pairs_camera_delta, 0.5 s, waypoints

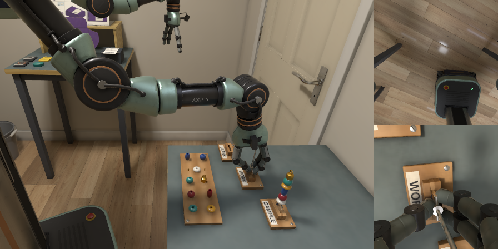R 180 120 696, 16 83 54, 99 -16 -5, 0, tips 0 -8 144, 12 8 146, -12 8 146. L -66 -372 1162, -5 85 52, 46 48 -74, 126, tips 0 75 145, 12 -74 147, -12 -74 147. Base. Camera 502, 4 -85 -52

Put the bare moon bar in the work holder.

R: position x=+0 y=+0 z=+0 rotation rx=+0.3 ry=+0.2 rz=-0.2 thumb thumb_x=+0 thumb_y=+10 thumb_z=-5 index index_x=+0 index_y=-8 index_z=-4 middle middle_x=+0 middle_y=-8 middle_z=-4 | L: position x=-1 y=+0 z=+1 | base forward=+0 left=+0 turn_left=+0.0
